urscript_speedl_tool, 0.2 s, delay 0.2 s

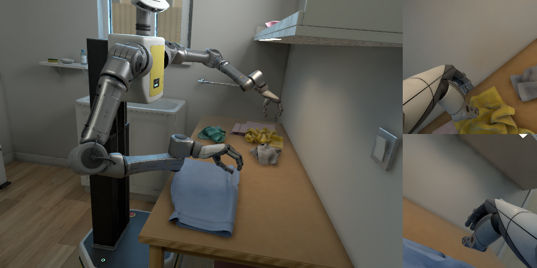R 166 460 951, 70 71 -9, 69 -71 -18, 24, tips 15 31 134, 25 71 135, 6 71 135, -11 71 132. L 441 390 1537, 4 100 0, -98 4 22, 45, tips 14 -20 134, 25 -81 135, 7 -81 135, -11 -82 131. Base. Camera 1363, 3 33 94, 100 -8 0

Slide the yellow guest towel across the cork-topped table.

speedl(in_tool([0.000, 0.000, 0.000, 0.00, 0.00, 0.00]), a=5) # right
rq_move(196) # right
set_thumb([0.000, 0.000, 0.000]) # right
set_index([0.000, 0.000, 0.000]) # right
set_middle([0.000, 0.000, 0.000]) # right
set_ring([0.000, 0.000, 0.000]) # right
speedl(in_tool([0.036, -0.053, 0.047, 0.00, 0.01, 0.04]), a=5) # left
rq_move(145) # left
set_thumb([0.000, 0.000, 0.000]) # left
set_index([0.000, 0.000, 0.000]) # left
set_middle([0.000, 0.000, 0.000]) # left
set_ring([0.000, 0.000, 0.000]) # left
set_base([0.000, 0.000, 0.00])
